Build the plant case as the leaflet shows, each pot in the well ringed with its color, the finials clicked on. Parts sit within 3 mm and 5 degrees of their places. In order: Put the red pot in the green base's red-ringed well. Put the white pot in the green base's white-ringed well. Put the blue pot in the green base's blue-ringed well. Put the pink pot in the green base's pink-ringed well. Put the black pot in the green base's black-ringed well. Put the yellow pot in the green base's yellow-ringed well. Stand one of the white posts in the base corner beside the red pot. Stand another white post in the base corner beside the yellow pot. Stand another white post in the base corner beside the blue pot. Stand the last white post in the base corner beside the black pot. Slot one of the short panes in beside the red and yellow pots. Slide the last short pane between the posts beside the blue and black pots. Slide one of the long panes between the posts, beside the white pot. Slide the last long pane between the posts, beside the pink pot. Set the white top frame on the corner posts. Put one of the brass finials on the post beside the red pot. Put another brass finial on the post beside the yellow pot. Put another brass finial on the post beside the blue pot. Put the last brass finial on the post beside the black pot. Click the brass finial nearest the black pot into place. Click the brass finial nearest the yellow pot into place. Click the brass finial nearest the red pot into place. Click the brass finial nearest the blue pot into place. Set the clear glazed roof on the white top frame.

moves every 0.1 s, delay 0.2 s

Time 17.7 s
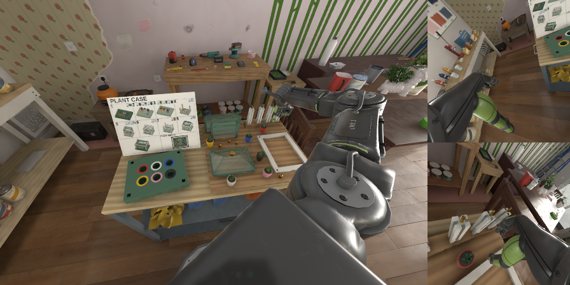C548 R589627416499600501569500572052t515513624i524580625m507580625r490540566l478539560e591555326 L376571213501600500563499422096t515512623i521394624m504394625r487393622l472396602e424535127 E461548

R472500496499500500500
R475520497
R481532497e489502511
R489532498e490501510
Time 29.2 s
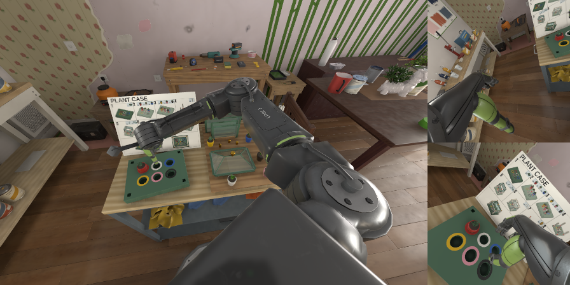C548 R437622341498600497446502584052t515514624i524580625m506580625r490540566l478539559e520555345 L376571213501600500563499422096t515512623i521394624m504394625r487393622l472396602e425535127 E461548

R549501505497482501500
R549503506497482502500
R549504505497482502500
R549506504497482502500
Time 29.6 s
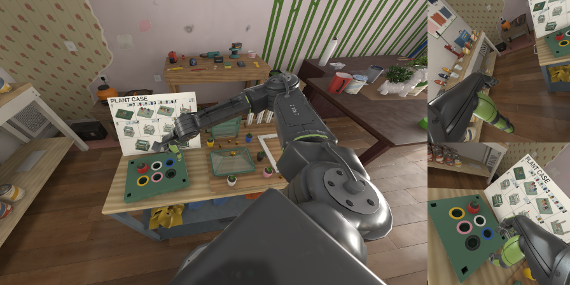C548 R458622343497600492425503566052t515514624i524580625m506580625r490540566l478539559e548553347 L376571213501600500563499422096t515512623i521394624m504394625r487393622l472396602e425535127 E461548

R549506502497481502500
R549508499498481501500
R548508495498482502500
R547508492498482502500
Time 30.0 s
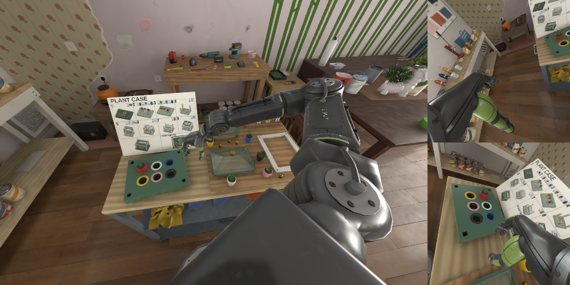C548 R479625345497599487409503542052t515514624i524580625m506580625r490540566l478539559e573553339 L376571213501600500563499422096t515512623i521394624m504394625r487393622l472396602e425535127 E461548

R545508487498481501500
R544509483497481501500
R541509479497481501500
R537508476498482501500
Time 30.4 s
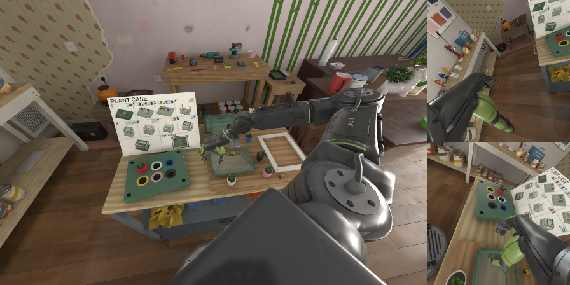C548 R499629340499599484401502516052t515514624i524580625m506580625r490540566l478539559e590554328 L376571213501600500563499422096t515512623i521394624m504394625r487393622l472396602e424535127 E461548

R529505476498485501500
R522503480498488501500
R515501486499491501500
R509500491499494500500
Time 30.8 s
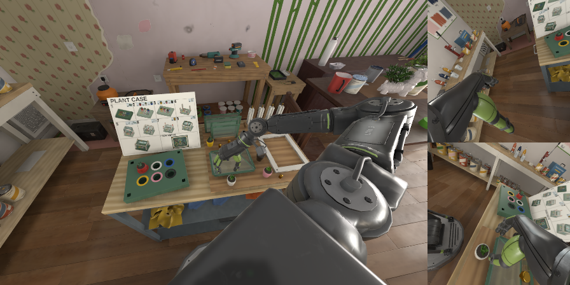C548 R514632330501598480400500493052t515514624i524580625m506580625r490540566l478539559e600555318 L376571213501600500563499422096t515512623i521394624m504394625r487393622l472396602e424535127 E461548

R504500495
hold
hold
hold
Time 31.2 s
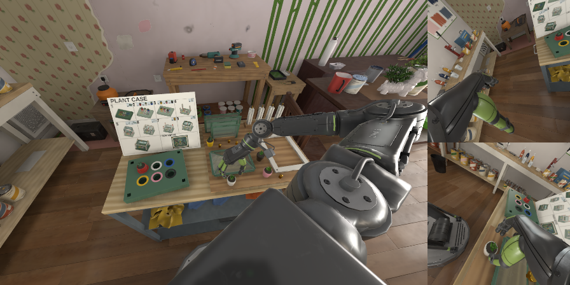C548 R518632327502598479401499485052t515514624i524580625m506580625r490540566l478539559e602555315 L376571213501600500563499422096t515512623i521394624m504394625r487393622l472396602e424535127 E461548

hold
hold
R499500501
hold
R499500501
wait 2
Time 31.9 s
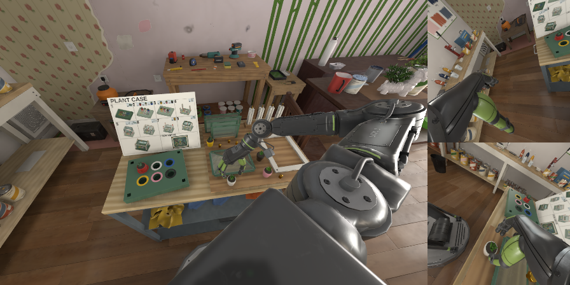C548 R518633327502598479401499485052t515514624i524580625m506580625r490540566l478539559e602555315 L376571213501600500563499422096t515512623i521394624m504394625r487393622l472396602e424535127 E461548

R501509500
R503519500501500499500
R503525501
R501526501
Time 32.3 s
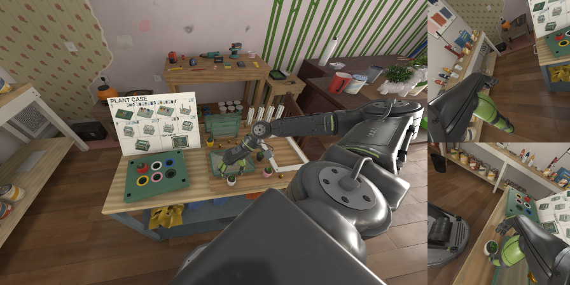C548 R518636327503598479401500485052t515514624i524580625m506580625r490540566l478539559e602555316 L376571213501600500563499422096t515512623i521394624m504394625r487393622l472396602e424535127 E461548

R500521500
R500515500
R500508500
hold
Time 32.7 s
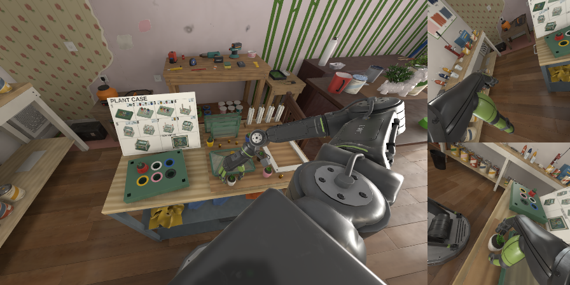C548 R519646327503598480401500485052t515514624i524580625m506580625r490540566l478539559e598556320 L376571213501600500563499422096t515512623i521394624m504394625r487393622l472396602e424535127 E461548

hold
Rt500506500i500494500m500494500
Rt500512500i500488500m500488500
Rt500508500i500491500m500492500
Rt501505499i500498499m500498499
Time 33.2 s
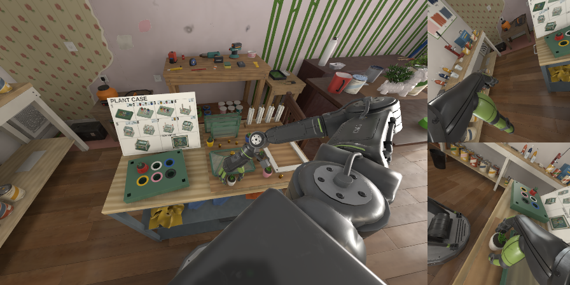C548 R519647327503598480401500485050t515514624i524579625m506579625r490540566l478539559e597556321 L376571213501600500563499422096t515512623i521394624m504394625r487393622l472396602e424535127 E461548

Rt501508498i499498499m500498498r500500497l501500497
hold
Rm500496499r500500497
Rt500506500i500496500r500500497l501500498
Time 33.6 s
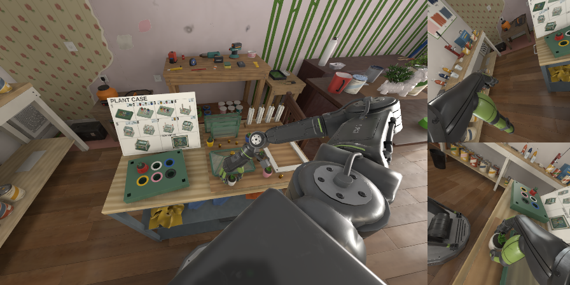C548 R519647327503598480401500485035t515522624i524573625m506573625r490540565l479539559e597556321 L376571213501600500563499422096t515512623i521394624m504394625r487393622l472396602e424535127 E461548

Rl500500498
Rt500506499r500500497l500500498
Rt500508498i500495499m500495499r500500497l500500498
hold
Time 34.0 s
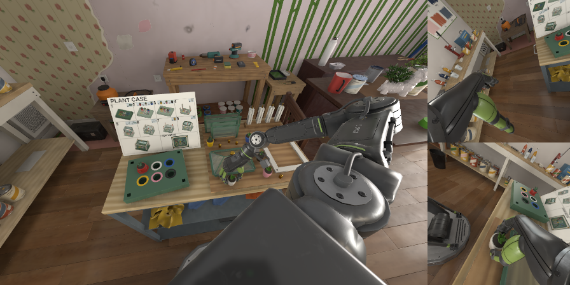C548 R519647327503598480401500485034t515523624i524572625m506572625r490540561l479539555e597556321 L376571213501600500563499422096t515512623i521394624m504394625r487393622l472396602e424535127 E461548

Rt500508499r500501497l500501498
R499499500
hold
hold
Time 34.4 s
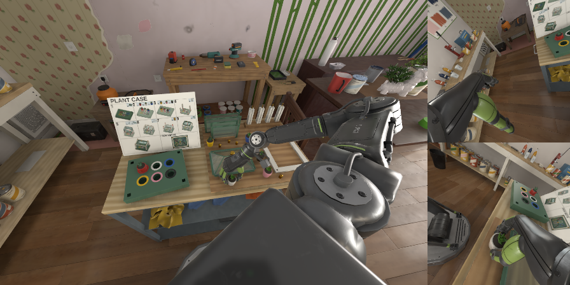C548 R519647327503598480401500485034t515523624i524571625m506571625r491540558l479540553e597556321 L376571213501600500563499422096t515512623i521394624m504394625r487393622l472396602e424535127 E461548

Rr499501499l500501499
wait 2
R495485501r500502499
R488472503500502500500
R474470506500506500500
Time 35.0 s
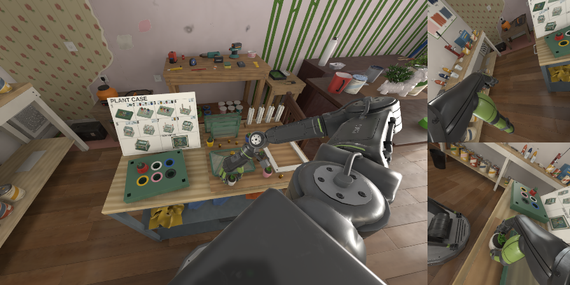C548 R519647327503598480401500485034t515523624i524571625m506571625r490542556l478541551e597556321 L376571213501600500563499422096t515512623i521394624m504394625r487393622l472396602e424535127 E461548

R459475508499509500500
R450482510499510500500
R447488512500511500500e466498531
R447493512500511500500e461496531
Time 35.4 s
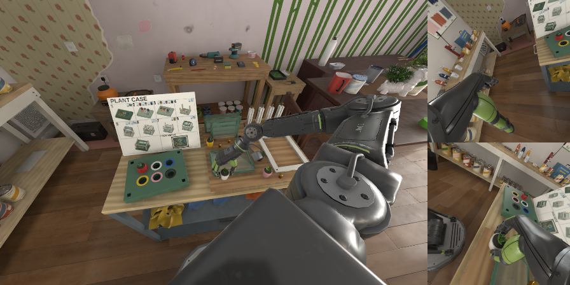C548 R508636329502598480400500493034t515523624i524571625m506571625r490543556l478541551e595556324 L376571213501600500563500422096t515512623i521394624m504394625r487393622l472396602e424535127 E461548

R447496512500511500500e457497529
R447498510500512500500e454498526
R447499511500512501500e451497523
R447501511500512501500e452501518
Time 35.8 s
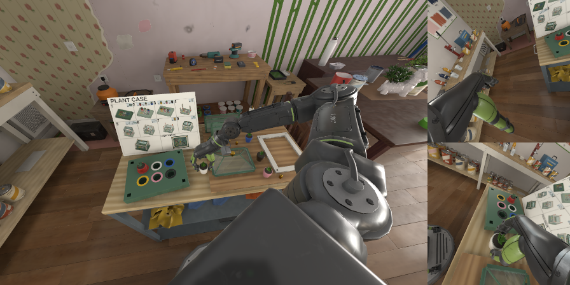C548 R485632334499598480400501509034t515523624i524571625m506571625r490543556l478541551e578555336 L376571213501600500563499422096t515512623i521394624m504394625r487393622l472396602e425535127 E461548

R447502511500512500500e450504515
R448503511500512500500
R449504512500512501500
R451504511500511501500
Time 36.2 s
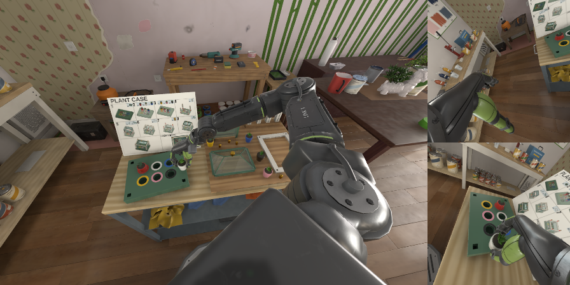C548 R461632338495598480403500526034t515523624i524571625m506571625r490543556l478541551e556555345 L376571213501600500563499422096t515512623i521394624m504394625r487393622l472396602e425535127 E461548

R455505510500510500500t501509498m500496500
R463505509500509500500
R472505507500507501500
R481503505501505501500
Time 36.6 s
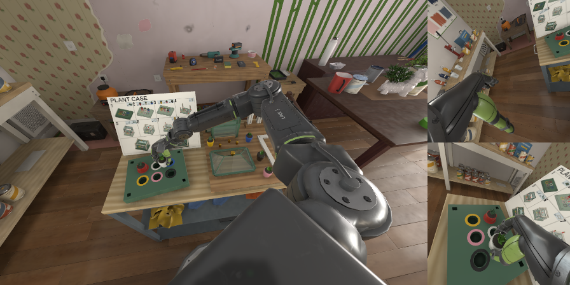C548 R438634343492598480409500541034t515523624i524571625m506571625r490543556l478541551e536559347 L376571213501600500563499422096t515512623i521394624m504394625r487393622l472396602e425535127 E461548

R489502503501503500500
R496500502500502500500
hold
R501499500
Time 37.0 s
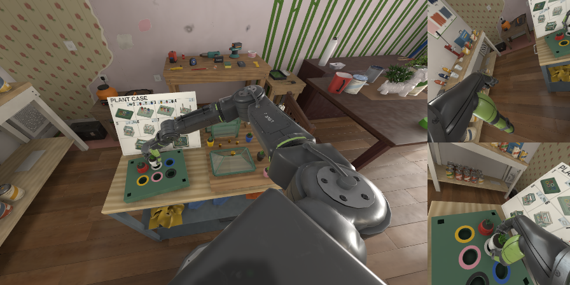C548 R429636345490598482412500548033t515523624i524571625m506572626r490543556l478541551e527562346 L376571213501600500563499422096t515512623i521394624m504394625r487393622l472396602e425535127 E461548

hold
R501499500
hold
R503499500
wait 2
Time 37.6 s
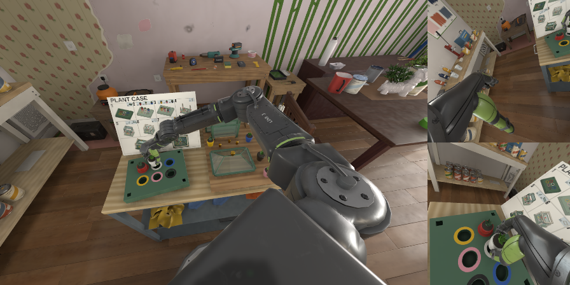C548 R428636345490598481413500549033t515523624i524571625m506572626r490543556l478541551e526562345 L376571213501600500563499422096t515512623i521394624m504394625r487393622l472396602e425535127 E461548

hold
R503501501502500500500e499498500
R503504501504500499500
R503504500
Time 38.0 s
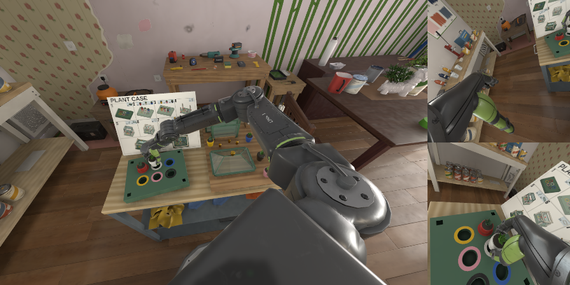C548 R428636345489598481413500549033t515523624i524571625m506572626r490543556l478541551e527562346 L376571213501600500563499422096t515512623i521394624m504394625r487393622l472396602e425535127 E461548

R502504499
R502504500
R501504500
R501507500
